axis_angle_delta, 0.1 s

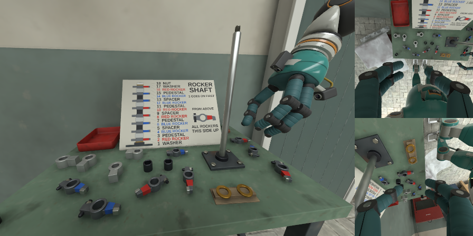R 401 -195 175, -5 56 -82, -98 11 14, 43, tips 0 -31 146, 12 29 147, -12 29 147. L 472 148 504, 0 1 -100, 0 -100 -1, 40, tips 0 29 145, 12 -28 146, -12 -28 146. Base. Head -6 17. Camera 188 -9 253, 95 -10 -29, -10 -99 0

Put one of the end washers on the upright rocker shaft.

right position: 0.4 0.0 -5.1; rotation: 0.31 -0.03 0.95 3.2; gripper: 4.3; thumb: 0.0 0.0 0.0; index: 0.0 0.0 0.0; middle: 0.0 0.0 0.0
left position: 0.0 0.0 0.0; gripper: 4.0; thumb: 0.0 0.0 0.0; index: 0.0 0.0 0.0; middle: 0.0 0.0 0.0
